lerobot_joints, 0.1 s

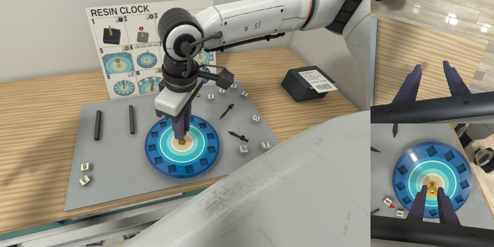R joints 99 48 -100 122 -87 84 -138, 376 -181 89, 0 0 -100, -52 86 0, 24. L joints 110 51 -111 89 -78 85 -142, 505 316 127, 1 0 -100, -5 100 0, 50. Torso joints 370. Base. Head -32 52. Camera 134 -40 482, 52 -33 -79, -53 -85 0
{"right_j1.pos": 99.0, "right_j2.pos": 48.4, "right_j3.pos": -99.6, "right_j4.pos": 121.8, "right_j5.pos": -86.5, "right_j6.pos": 84.4, "right_j7.pos": -138.4, "right_grip.pos": 19, "left_j1.pos": 110.0, "left_j2.pos": 51.5, "left_j3.pos": -111.3, "left_j4.pos": 89.4, "left_j5.pos": -77.8, "left_j6.pos": 84.5, "left_j7.pos": -141.7, "left_grip.pos": 39, "t1.pos": 370.0, "forward.pos": 0.0, "left.pos": 0.0, "turn_left.pos": 0.0, "pan.pos": -31.9, "tilt.pos": 52.0}

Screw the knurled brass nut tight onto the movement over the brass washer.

{"right_j1.pos": 97.5, "right_j2.pos": 48.3, "right_j3.pos": -100.4, "right_j4.pos": 121.8, "right_j5.pos": -88.3, "right_j6.pos": 83.4, "right_j7.pos": -138.2, "right_grip.pos": 12, "left_j1.pos": 110.0, "left_j2.pos": 51.4, "left_j3.pos": -111.3, "left_j4.pos": 89.4, "left_j5.pos": -77.8, "left_j6.pos": 84.6, "left_j7.pos": -141.8, "left_grip.pos": 39, "t1.pos": 370.0, "forward.pos": -0.2, "left.pos": 0.0, "turn_left.pos": 0.0, "pan.pos": -31.9, "tilt.pos": 52.0}
